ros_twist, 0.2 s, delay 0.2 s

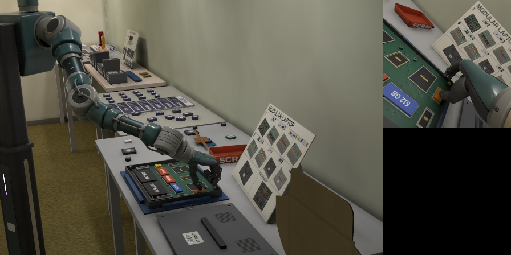R 88 -752 47, 16 -6 -99, 91 -38 17, 37, tips 15 21 124, 24 73 125, 7 73 126, -10 40 66, -21 39 59. Base. Camera -1224 -1693 704, 77 58 -28, 59 -80 -4

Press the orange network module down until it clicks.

twist: {linear: {x: -0.003, y: 0.004, z: -0.034}, angular: {x: 0.00, y: 0.00, z: 0.00}}
gripper: {position: 0.038}
thumb: {thumb_x: 0.000, thumb_y: 0.000, thumb_z: 0.000}
index: {index_x: 0.000, index_y: 0.000, index_z: 0.000}
middle: {middle_x: 0.000, middle_y: 0.000, middle_z: 0.000}
ring: {ring_x: 0.000, ring_y: 0.000, ring_z: 0.000}
little: {little_x: 0.000, little_y: 0.000, little_z: 0.000}
cmd_vel: {linear: {x: -0.001, y: 0.001}, angular: {z: -0.01}}
